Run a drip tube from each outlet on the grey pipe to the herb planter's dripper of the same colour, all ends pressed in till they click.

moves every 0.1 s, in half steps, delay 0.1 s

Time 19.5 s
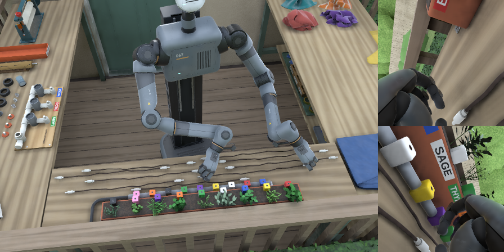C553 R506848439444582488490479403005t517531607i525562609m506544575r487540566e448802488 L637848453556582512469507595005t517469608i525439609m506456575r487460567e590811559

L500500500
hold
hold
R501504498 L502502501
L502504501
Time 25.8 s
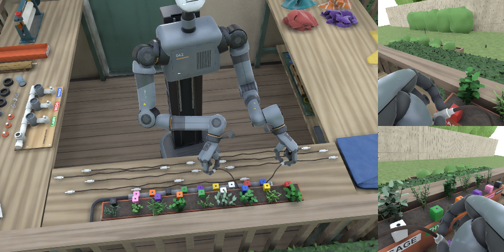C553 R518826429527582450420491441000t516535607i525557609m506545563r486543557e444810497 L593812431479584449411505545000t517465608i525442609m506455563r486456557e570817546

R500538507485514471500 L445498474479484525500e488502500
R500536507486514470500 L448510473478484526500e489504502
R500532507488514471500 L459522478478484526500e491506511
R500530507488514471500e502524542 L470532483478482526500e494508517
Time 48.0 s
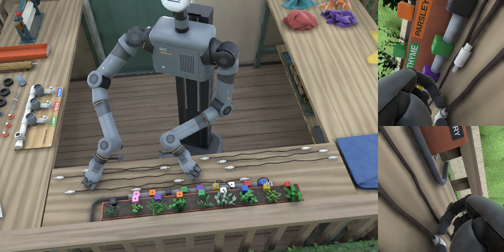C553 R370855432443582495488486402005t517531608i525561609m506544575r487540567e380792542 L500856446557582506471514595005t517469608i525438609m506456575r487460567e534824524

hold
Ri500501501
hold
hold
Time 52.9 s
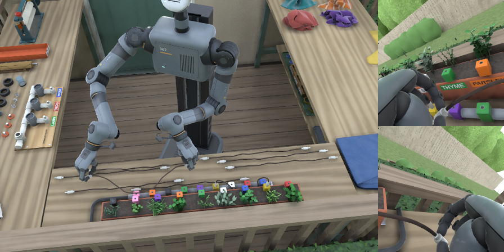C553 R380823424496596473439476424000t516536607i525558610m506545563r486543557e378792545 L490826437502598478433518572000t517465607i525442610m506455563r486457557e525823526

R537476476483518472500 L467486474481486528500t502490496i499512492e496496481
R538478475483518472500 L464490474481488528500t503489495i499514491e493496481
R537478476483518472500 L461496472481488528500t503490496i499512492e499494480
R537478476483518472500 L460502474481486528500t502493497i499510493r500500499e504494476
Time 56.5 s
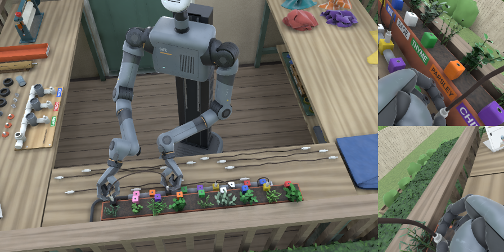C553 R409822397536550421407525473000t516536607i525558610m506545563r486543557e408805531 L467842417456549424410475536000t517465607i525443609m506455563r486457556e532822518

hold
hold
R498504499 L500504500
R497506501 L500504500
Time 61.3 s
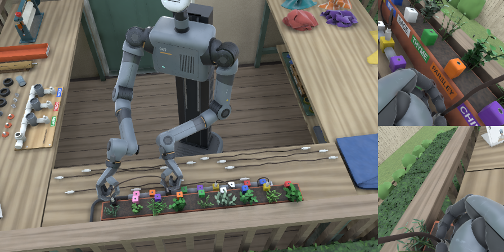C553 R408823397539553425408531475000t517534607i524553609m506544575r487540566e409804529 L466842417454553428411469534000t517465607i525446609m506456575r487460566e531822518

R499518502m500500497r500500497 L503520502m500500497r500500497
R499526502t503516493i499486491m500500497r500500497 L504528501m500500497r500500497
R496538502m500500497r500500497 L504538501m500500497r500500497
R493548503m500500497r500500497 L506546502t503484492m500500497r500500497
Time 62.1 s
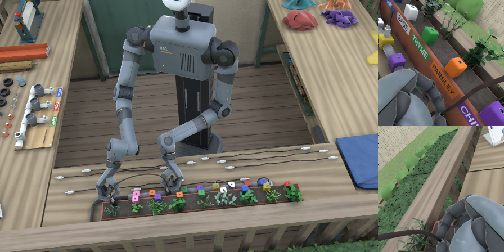C553 R408823397539551424409530473000t516535608i524553608m506544567r487540559e409804528 L467843417453550427412469535000t517465608i524447608m506456567r487459559e531822518

Lm500500497r500499499
R495546504t503514493i499487492m500501498r500501499 L505544503t503485493i499512493m500499498
R496534502t503511495i499490494e494502506 L503532502t502488495i499509495r500499499
R499520502t502509496i499492496m500501498r500501499 L502520501t502490496i500507496m500499499r500499499
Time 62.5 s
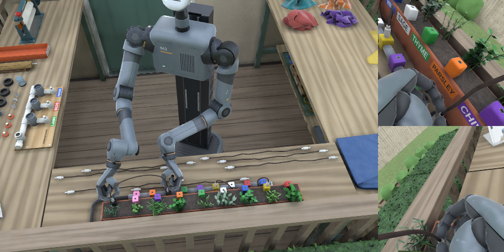C553 R408823397539551424409530473000t516535608i524553608m506544565r487541557e409804528 L467843417453550427412469535000t517465608i524447608m506456564r487458557e531822518

R499510502t502507497i499493497r500501499 L499510502t502492497i500506497
R499502502t502506497i499494497 L497502501t502493497i500505498
R501500503t502506498i500495498 L497500501t502494497i500504498
R502496501t502505498 L497498501
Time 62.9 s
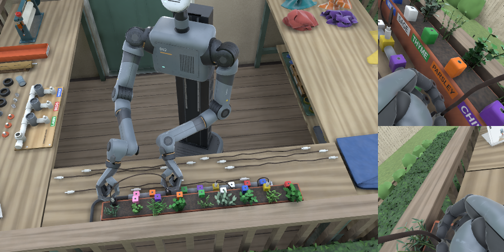C553 R408823397539553425409531474000t516535608i524553609m506545563r486543556e408804528 L467843417454553429411469534000t517465608i524447609m506455563r486457556e531822518

R502494501m500500501r500500501 L497496501t502495498i500504498m500501501r500500501
R502492501m500500502 L497494501t501495498i500504498m500501502
Rr500499502 Lr500501502
Rt502504498m500499502 Lt502496498m500500502
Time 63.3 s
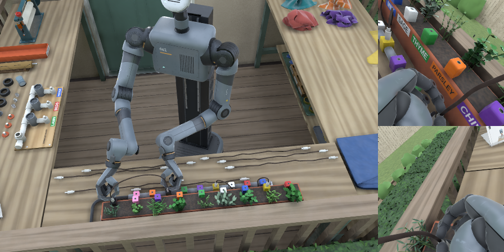C553 R408822397539553425409532475000t516535608i524553610m506545564r486543557e408803529 L466842417455553429411469534000t516465608i525447609m506455564r486457557e531822518

Ri500496498r500499502 Li500504498m500500502r500501502
Rm500500502
Rm500500501
hold
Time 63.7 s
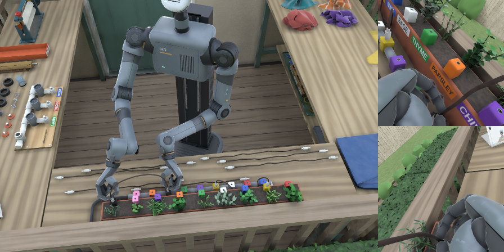C553 R408822397539553425409531475000t516536607i524553610m506544566r487541559e408803528 L466842417455553429411469534000t517464607i525446609m506456566r487458559e531822518

Rm500500501r500500501 Lt501497499i500503499m500500501r500500501
hold
R499502502t501500499i500500498m500500503r500500502 L499498502t501500499i500500499m500500503r500501503
R498502503t501496500i501506499m500500505r500499505 L501498503t501504500i501494500m500500505r500501505
R498502506t501493500i501510499m500499507r500499506 L502500504t501507501i501491500m500500506r500500506
R496502509i501510500m500500505r500499505 L503500507t500506501i501491500m500500505r500500505
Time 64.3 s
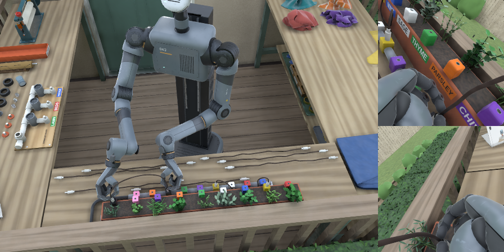C553 R408822397539553425409531474000t517535607i525555609m506544570r487541562e408803529 L466841417454553429411469534000t517465607i525445609m506456570r487459562e531822518

R494502513i501505500m500500503 L507498512
R490502515 L510496514i500498500r500501501e513502506
R487502523 L510498514
R489504528 L507498512
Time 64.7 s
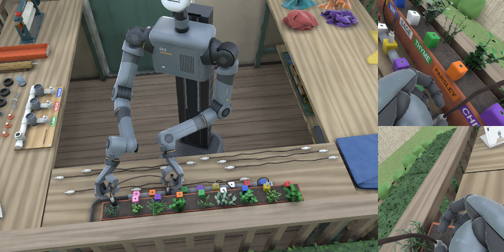C553 R407821400539553425408531475008t517530607i525564608m506544575r487540566e407805531 L468841419454553429411469534008t517470608i526436609m506456574r487459567e532822520

R489506536 L506500513
R487506539501498503500 L506498513502500497500
R486508543506492513500 L506496513508506488500
R487510549511484524500e461502534 L506494513513512477500
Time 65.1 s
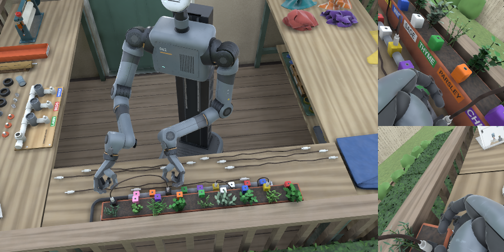C553 R404822407539554425408530474008t517529607i525563608m506544575r487540567e404808537 L469840422455554429411470534008t517471608i525436609m506456574r487460567e534823521

R488510552514480530500 L506496513516514472500
R487512553514480530500 L504496517516514472500e511492472
R484514554515480529500 L502496518516514472500e520490463
R481516552515480529500 L505498518516514472500e511490469
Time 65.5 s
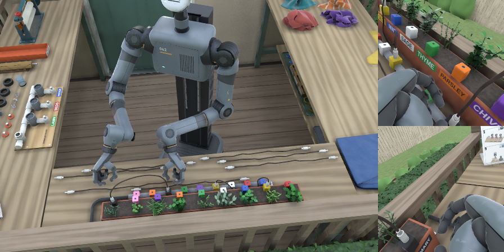C553 R401824418535568435408514464008t517529607i525563608m506544575r487540567e396809546 L470839426460569439410482540008t517471608i525436609m506456574r487460567e535822518

R472516544514480530500 L504500519516516472500
R461516534514482530500 L500498522516516472500
R450516522515482529500 L500498522517514470500
R446516510515480529500 L500500522516514472500
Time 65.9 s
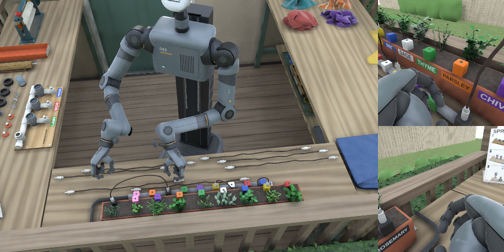C553 R395827428527581448412498452008t517529607i525563608m506544575r487540567e388806553 L471838430469582452413496549008t517471608i525436609m506456574r487460567e536821514

R443514499514480530500 L502502523516514472500
R443514492514480530500 L506502520516514472500
R446510488515482529500e473464483 L511500517516514472500
R445512486515482529500e476464482 L514502512514514471500
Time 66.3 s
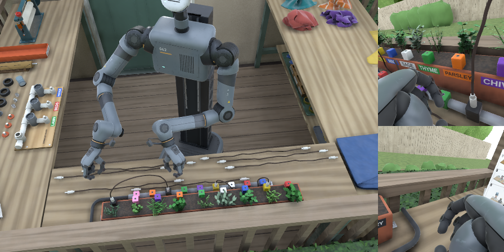C553 R383830429515590460422486439008t517529607i525563608m506544575r487540567e381801553 L472838436483592465419507558008t517471608i525436609m506456574r487460567e535819511

R445512486514482530500e481468481 L516502501514514471500e495494485
R445514486514480530500 L514504493516514472500e495492482
R445512486512480529500 L514508490516514472500
R445512486512482529500 L511512490516514472500
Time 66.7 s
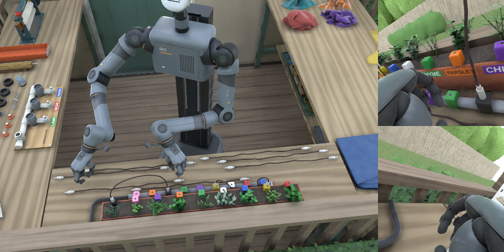C553 R371833426499596471436477427008t517529607i525563608m506544575r487540567e377793549 L476839437500597477428516568008t517471608i525436609m506456574r487460567e534818507

R447514487514482530500 L508514491516514472500
R448514488514480530500 L504516493516516472500
R452518490512480529500 L503516495516514472500
R456520490512482529500 L501516496516514472500
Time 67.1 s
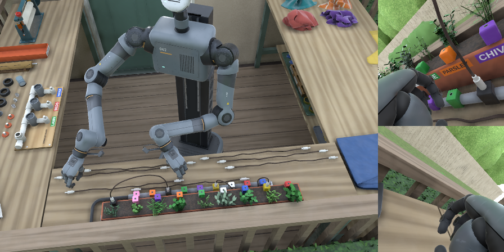C553 R358836424481596479453473416008t517529607i525563608m506544575r487540567e376789544 L478841435519597487441522578008t517471608i525436609m506456574r487460567e533815502

R463522490514482530500 L498516496515514474500
R472526491515480529500 L497516498516514472500
R483528494515480529500 L497516498516516472500e479492491
R488528497514482530500 L496514499516516472500e478496497
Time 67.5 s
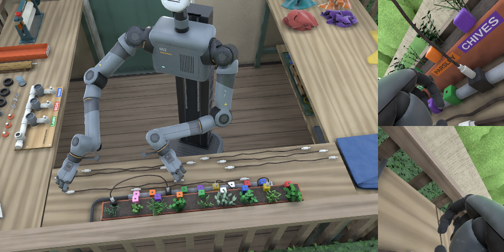C553 R350840422463592485472473408008t517529607i525563608m506544575r487540567e377787540 L479844435538592496454523586008t517471608i525436609m506456574r487460567e530813498

R494524498512482529500 L496512499515514474500e477496499
R500522500511482527500 L497510501512512474500e479494499
R502514501506488516500 L498508499507508486500
L500504500
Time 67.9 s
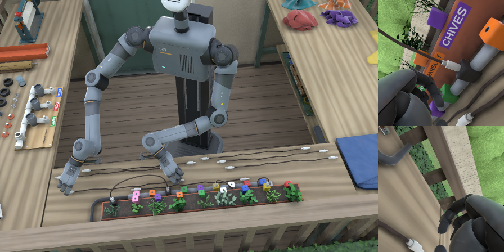C553 R348845421446583487490479403008t517529607i525563608m506544575r487540567e379787538 L479846435556583500468521592008t517471608i525436609m506456574r487460567e525811498

hold
L502502501500500500500
hold
hold
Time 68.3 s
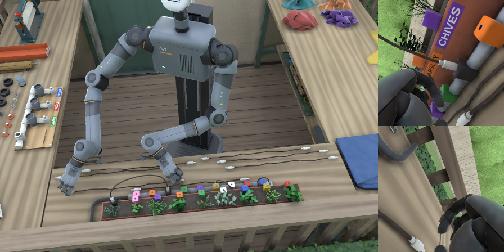C553 R348845422444582487492479403008t517529607i525563608m506544575r487540567e379787538 L479846435558582501470521593008t517471608i525436609m506456574r487460567e524811498

hold
L502502501
hold
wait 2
R503514499t500501500 L497516501t500499500
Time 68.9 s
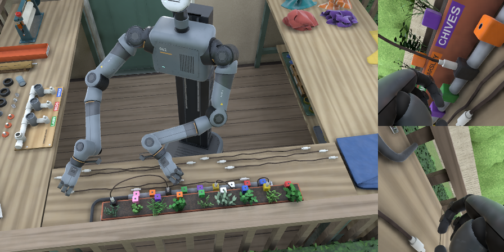C553 R348845422444582487492479403008t517529607i525563608m506544575r487540567e379787538 L479846435558582501470521593008t517471608i525436609m506456574r487460567e525811498

R504528501t500504499i500497499m500500499 L497530501t501496499i500503499r500500499
R503534502t500501500i500498500m500499500 L497534501t500498500i500502500r500499500
R502532501t500503499i500497499m500500499r500500499 L497532501t501496498i500503498r500500499
R502530501t501507497i500494497m500500497r500500497 L497530501t501493497i500507497m500500497r500500497
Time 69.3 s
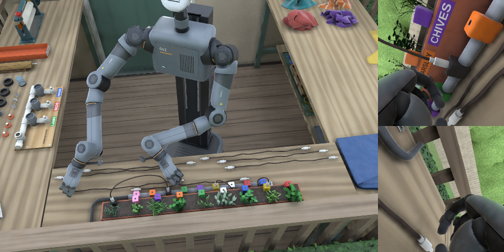C553 R348850422444582487492479403004t517532607i525562608m506544575r487540567e381789537 L479851435558582501470521593005t518468607i525438609m506456574r487460566e524812499

R502526501t500501500i500499500m500501500r500500501 L499526502t501489495i499510495r500500497
R500518500t499497502i500502502m500500501r500500501 L500518507t499503502i500498502m500500501r500500501
R500514500i500504503m500500502r500500502 L500516512t499506503
R501510498t500497501 Lt500507503i500496502
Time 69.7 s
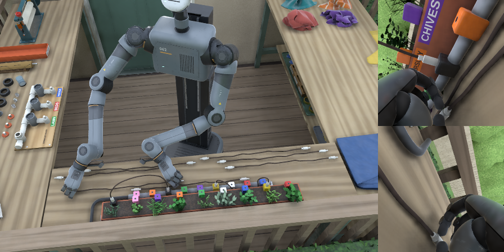C553 R348855422444582487492479403001t517534606i525560608m506544574r487540566e384791536 L478855436557582500470521593000t517464605i525441607m506456572r487460564e523812500

Ri500501500 L501504503t500503501i500498501
Lt501503501
Lt501503501i500501500
Rt501503500i500497500 Lt501498501i500503500
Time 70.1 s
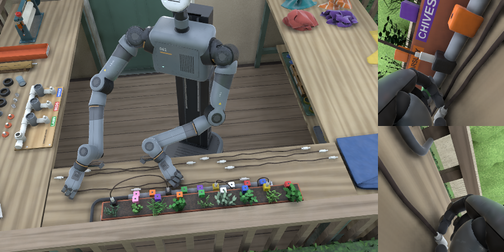C553 R348856422444582487492479403005t517531607i525562609m506544575r487540567e384792536 L478856437557582500470521593005t517468607i525437609m506456575r487460566e523813500

R498502499t500505500i499495500 L502504501t500496501i499506500
R496502499 L504504501
Rt500501500i500499500 Lt501500500
Rt501502499i500496498m500500499r500500499 Lt501498498i500504497m500500499r500500499
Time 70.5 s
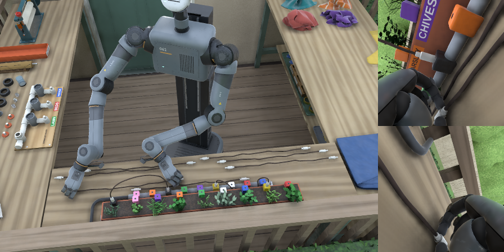C553 R348856422444582487492479403001t517534607i525559609m506544575r487540567e384792536 L478856437557582500470521593001t517466608i525441610m506456575r487460566e523813501

Rt501507496i499492495m500500497r500500497 Lt502493496i500507495m500500497r500500497
Rt502511494i499489493 Lt502488494i499510493
Rt502510495m500500497r500500497 Lt502489495i499510494m500500497r500500497
Rt502511495i499488493m500500497r500500497 L502502501t501492497i499507496m500500497r500500497
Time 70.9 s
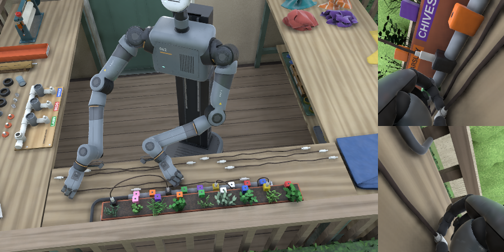C553 R348856422444582487492479403000t517535607i525558609m506544572r487540564e384792536 L478856437557582500470521593000t517466607i525443608m506456572r487460564e523813501

R500498500m500500497r500500497 L502500501t502493498i500506497m500500497
R500496500t502507497i499492495m500500497r500500497 L503496499t502495498i500505498m500500497r500500497
R500492500t502504499i500495497m500500497r500500497 L501492498m500500497
R500490500m500500497 L500490500m500500497r500499497
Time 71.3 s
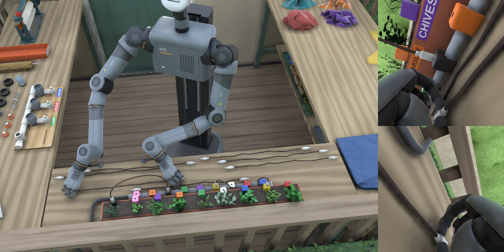C553 R348855422444582487492479403000t516535607i525558609m506544569r487540561e384792536 L479856437558582501470521593000t517466607i525442609m506456569r487460561e523813501

R500490500m500500497r500501497 L500490500t501495498m500500497
R500490500m500500497 L502490501
Lm500500497r500499498
Rt501505498i499494497m500501498r500501499
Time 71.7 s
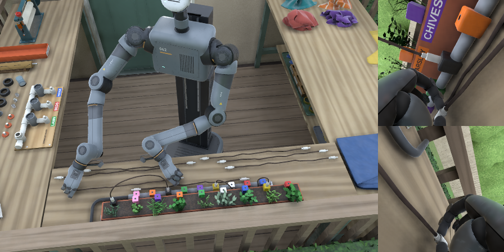C553 R348852422444582487492479403000t517535607i525558609m506544565r487541557e383791537 L479853437558582500470521593000t517466607i525442609m506456565r487459558e524813500

Rr500502499 L500502500
hold
R500498500t501507497i499492496 L500500500t501494498i500506497m500499500r500499500
R500480500t502510496i499490494e484484502 L502490501t501493497i499507496
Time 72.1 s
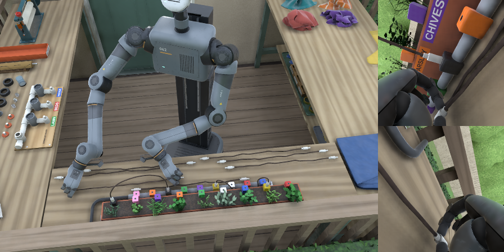C553 R348852422444582487492479403000t517535607i525558609m506545563r486543556e382791537 L479853437558582501470521593000t517466607i525442609m506456563r487458556e524813500

R502458501499502497500t502510495i499489493 L502480501499500502500t501492497
R508438503496508488500t503512495i499488493 L503470502491494511500i499508496
R518428505491514477500t503513493i499487491 L503466502482488520500
R534424506487516472500t504515493i499485490 L505462503479484525500e511514519
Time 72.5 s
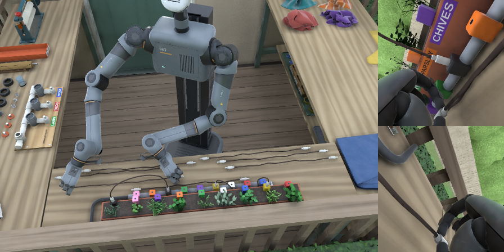C553 R349844422447584487489478403000t516535607i525558609m506545563r486543556e378787539 L479849437555584499468522592000t516465607i525442609m506455563r486457556e525813500

R551428509488516471500t503511495i499488493 L509456504479484525500e506518528
R566438512488516471500i499488492 L511452505479484525500t502491496i499509495e503518533
R578452513486516470500t504513494i499486491 L514450504479482525500e502516530
R585464512486516470500t504515493i499485490 L520450506479482525500t503489495i499511493e505514529
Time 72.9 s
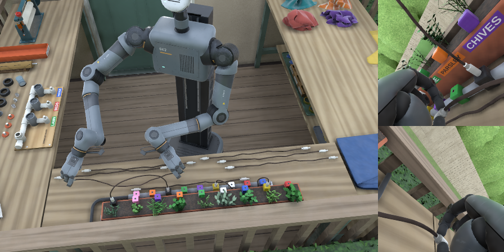C553 R359828424464592484473473408000t516535607i525558609m506545563r486543556e373784543 L480839437539592491453528583000t516465607i525442609m506455563r486457556e527816505

R588472515488514471500t505516491i499483488 L524450506479484525500t503490496i499510494e510514528
R590476516488514471500t505517491 L531454508478484524500i499511493
R590480516488516471500i499482487e511522505 L536460511478482524500t504488494i499513492
R588480515488516471500t504513494i499486490e514522500 L542464513479484525500t504486493i499515491
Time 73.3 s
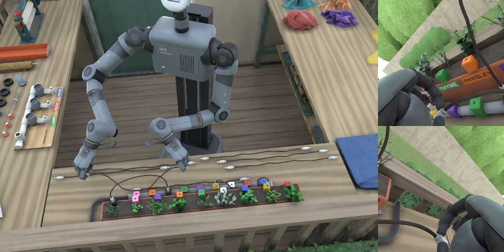C553 R379821427483596477457472414000t516535607i525558610m506545563r486543556e374788546 L485829438523595480437530572000t516465607i525442609m506455563r486457556e529819511

R590478516487516472500t504511495i499488492e520526499 L547470512480484523500t504487493i499514491
R590480516487516472500t503507497i499491494e523530498 L551472507480484523500t503491496i499510494r500500499
R590480516488514471500t504508497i499490494 L549474501479482525500t504493497i500509495
R590480516488514471500t503507497i499491494 L545478489479482525500
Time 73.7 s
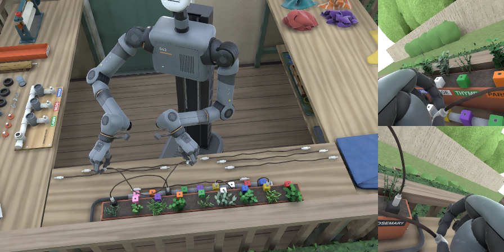C553 R398816430500595469441475423000t516535607i525558609m506545563r486543556e378793546 L494821440509594467424527558000t515464607i525443610m506455563r486457556e536822518

R590478516488516471500t503507497 L541482477479484525500
R591480514488516471500 L531492463478484524500
R592482512488514471500e542530487 L521506457478484524500
R593482503488514471500e546526480 L514526464479482525500
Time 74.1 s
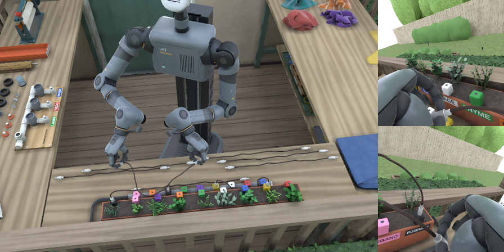C553 R418811433516590459428483433000t517535607i525558609m506545563r486543556e386801545 L502817435497588453413520544000t517465607i525443610m506455563r486457556e539823522

R590482494487516472500e554524473 L509544475479484525500
R586484477485516471500e562518464 L507554490479484525500r500500501e523504527
R581488460488514471500t503509496i499489493e562510459 L504554501479484525500e531502522
R568496439488514471500t503510495e563502455 L502552504478484526500e526502526
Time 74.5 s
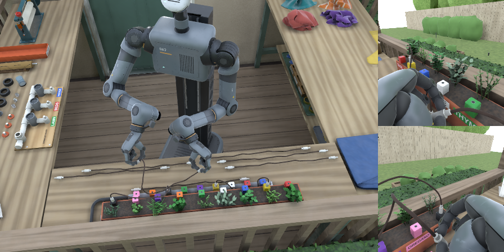C553 R437807431529580448418493443000t517535607i525558609m506545563r486543556e397806539 L504824429488579439405509531000t517465607i525443610m506455563r486457556e541824526

R551508428487516472500t503512494i499487491e559498460 L502548504478484526500e520502525
R538526431485516471500t503514493i499485490e543496471 L500542507479484525500e516502523
R527546444486516470500t504516492i499484489e522494481 L499538509479484525500e515500517
R512556463486516470500t505517491i499482487e513502499 L499534509479484525500e508500517
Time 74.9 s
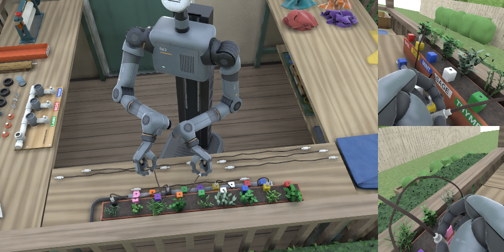C553 R450808417539568437412507453000t517535607i525558609m506545563r486543556e410806531 L504833429483565426402495518000t517465607i525443610m506455563r486457556e546824531

R506554480487514472500t505517491e506508509 L498528506480484523500e500502519
R501546491492508483500e497506508 L499522504487490516500e497502515
R498534496496502495500t505515492i499484488e492498502 L499516504e500502507
R497520498t504511495i499488492e493496500
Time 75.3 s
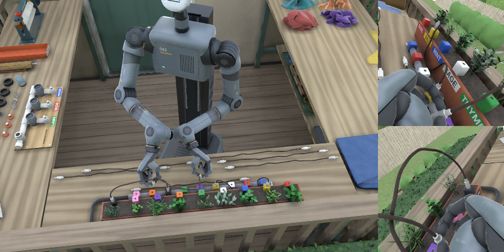C553 R453818411544555429410520460000t516535607i525558609m506545563r486543556e411807531 L504839430482552416402482509000t517465607i525443610m506455563r486457556e547825535

R500508500500500500500t503507497i499491494m500500499e496498499
L500502500
hold
Rm500500501
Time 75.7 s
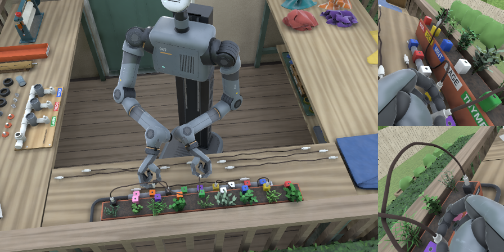C553 R453820411544554428410520461000t517535607i525558609m506545562r486543556e410806531 L504840430482552416402481509000t517465607i525443610m506455563r486457556e547825535

L500502500
hold
hold
hold
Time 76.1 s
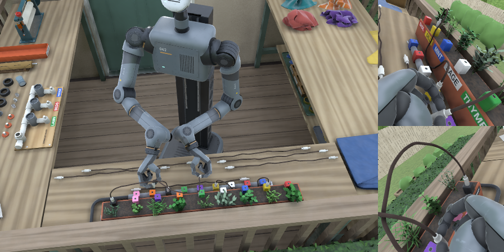C553 R452820411544554428410520461000t517535607i525558609m506545563r486543556e410806531 L504840430482552416402481509000t517465607i525443610m506455563r486457556e547825535

hold
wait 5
R504502491 L499502490494500501500
R506502483 L499504480490502501500
R507502486498500499500 L498506475487504501500
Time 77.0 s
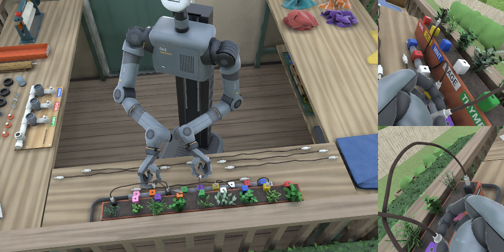C553 R453820409544554428410520461000t517535607i525558609m506545563r486543556e411806530 L504840429482549415402481510000t517465607i525443610m506455563r486457556e547825535

R504502493 L498506475487504501500e501500496
R504504491 L498504475487504501500
R508502481 L496502476487504501500
R511502476 L498504475487504501500
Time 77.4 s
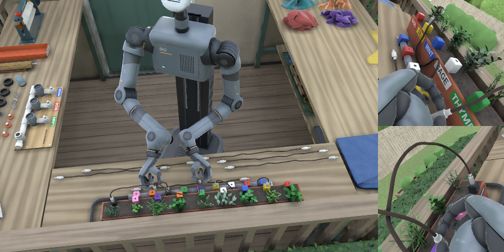C553 R454820407544553428410520460000t517535607i525558609m506545563r486543556e412805529 L503840423479541411403482514000t517465607i525443610m506455563r486457556e548825533

R511504476498500499500 L499506476489504502500e491500499
R508508481 L499506480487504501500e463508528
R505510489 L498512489488504500500e443510547
R501508496 L498514499t501492497i499509494e459506538
